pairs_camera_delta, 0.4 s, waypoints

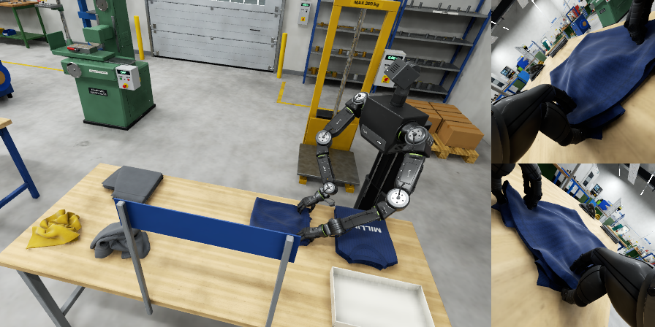R 344 283 1599, -20 81 56, -96 -6 -26, 36, tips 13 22 103, 18 70 106, 4 72 105, -10 72 102, -23 73 92. L 307 396 1437, -21 77 60, 94 33 -10, 40, tips 13 -16 104, 17 -69 106, 3 -70 105, -11 -69 102, -23 -72 92. Base. Camera 1155, 7 -81 -58

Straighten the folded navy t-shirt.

R: position x=+0 y=+2 z=+2 rotation rx=-0.1 ry=-1.0 rz=+1.1 grip=-16 thumb thumb_x=+0 thumb_y=+5 thumb_z=-1 index index_x=+0 index_y=-12 index_z=-1 middle middle_x=+0 middle_y=-10 middle_z=+0 ring ring_x=+0 ring_y=-12 ring_z=+0 little little_x=+0 little_y=-11 little_z=+0 | L: position x=+1 y=+3 z=+3 rotation rx=+0.4 ry=-0.6 rz=+1.0 grip=+5 thumb thumb_x=-1 thumb_y=+3 thumb_z=+1 index index_x=+1 index_y=-1 index_z=+0 middle middle_x=+0 middle_y=+1 middle_z=+1 ring ring_x=+0 ring_y=+4 ring_z=+0 little little_x=+0 little_y=+5 little_z=+0 | base forward=+0 left=+0 turn_left=+0.0
